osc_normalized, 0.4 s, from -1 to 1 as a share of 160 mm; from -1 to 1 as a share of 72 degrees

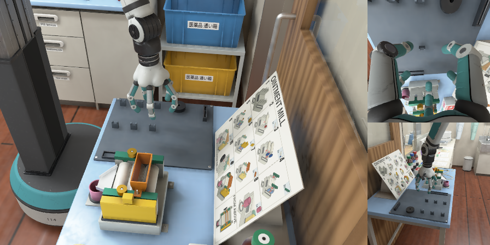R 546 -374 118, 10 -7 -99, 59 -80 11, 98, tips 0 -62 147, 53 -17 147, 32 44 147, -32 44 147, -52 -17 147. Base. Camera 679 -1193 776, -4 75 -66, 100 8 4

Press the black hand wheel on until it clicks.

[0.256, 0.579, -0.196, -0.013, 0.024, 0.028, 0.12, 0.000, 0.072, 0.000, -0.061, 0.015, 0.000, -0.034, -0.051, 0.000, 0.033, -0.051, 0.000, 0.058, 0.017, 0.000, 0.000, 0.000, 0.000]
